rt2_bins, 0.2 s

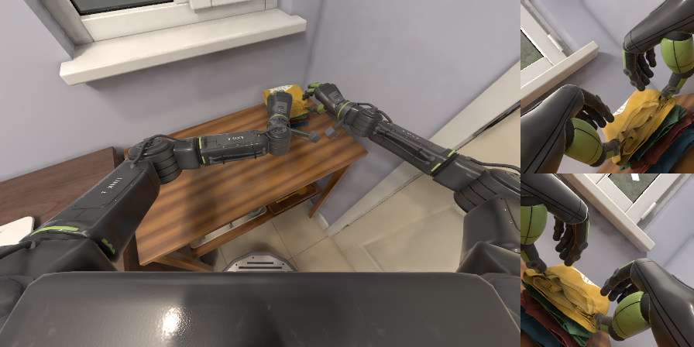R 657 -175 113, 64 34 -69, 55 43 72, 26, tips 15 26 124, 21 67 125, 4 67 125, -12 68 121, -28 69 109. L 626 -79 111, 71 -3 -71, -70 12 -71, 25, tips 15 -27 124, 21 -67 125, 4 -67 125, -12 -68 122, -28 -69 109. Base. Head 0 57. Camera 93 -2 522, 54 0 -84, 0 -100 0

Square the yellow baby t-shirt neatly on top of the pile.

0 131 129 129 128 128 128 186 128 128 128 128 128 128 128 128 128 128 128 128 128 128 128 131 129 128 128 128 128 188 128 128 128 128 128 128 128 128 128 128 128 128 128 128 128 128 128 128 128 128
